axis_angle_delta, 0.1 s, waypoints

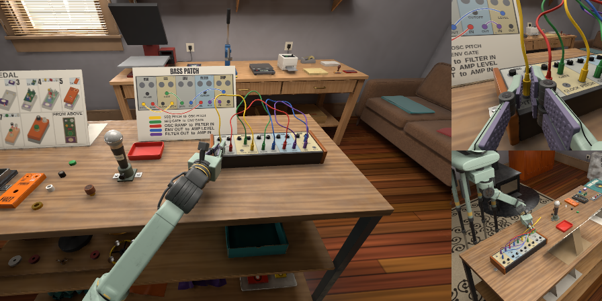R 817 -24 932, 92 -38 -10, -38 -92 0, 10. Base. Head -4 36. Camera 244 -6 1335, 81 -6 -59, -7 -100 0

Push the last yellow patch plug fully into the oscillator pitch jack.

position: 0.0 0.0 0.3; rotation: 0.77 0.27 0.57 0.4; gripper: 0.0
base: 0.0 0.0 0.0
head: -0.5 0.1
